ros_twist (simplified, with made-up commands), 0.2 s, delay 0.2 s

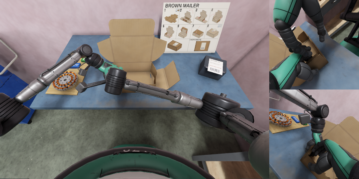R 417 105 923, 15 5 -99, 95 27 16, 35, tips 15 20 124, 21 74 125, 4 67 123, -13 72 121, -28 77 109. L 476 119 846, -2 1 -100, 7 100 1, 3, tips 16 -35 123, 22 -53 125, 5 -52 125, -12 -51 121, -27 -50 109. Base. Head 0 52. Camera 105 -1 1335, 56 0 -83, 0 -100 0

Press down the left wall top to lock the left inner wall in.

right_twist: {linear: {x: 0.000, y: 0.000, z: 0.000}, angular: {x: 0.00, y: 0.00, z: 0.00}}
right_gripper: {position: 0.043}
right_thumb: {thumb_x: 0.000, thumb_y: 0.000, thumb_z: 0.000}
right_index: {index_x: 0.000, index_y: 0.000, index_z: 0.000}
right_middle: {middle_x: 0.000, middle_y: 0.016, middle_z: 0.004}
right_ring: {ring_x: 0.001, ring_y: 0.007, ring_z: 0.004}
right_little: {little_x: 0.000, little_y: 0.000, little_z: 0.000}
left_twist: {linear: {x: 0.000, y: 0.000, z: 0.000}, angular: {x: 0.00, y: 0.00, z: 0.00}}
left_gripper: {position: 0.000}
left_thumb: {thumb_x: 0.000, thumb_y: 0.000, thumb_z: 0.000}
left_index: {index_x: 0.000, index_y: 0.000, index_z: 0.000}
left_middle: {middle_x: 0.000, middle_y: 0.000, middle_z: 0.000}
left_ring: {ring_x: 0.000, ring_y: 0.000, ring_z: 0.000}
left_little: {little_x: 0.000, little_y: 0.000, little_z: 0.000}
cmd_vel: {linear: {x: 0.000, y: 0.000}, angular: {z: 0.00}}
head: {pan: 0.00, tilt: 0.00}
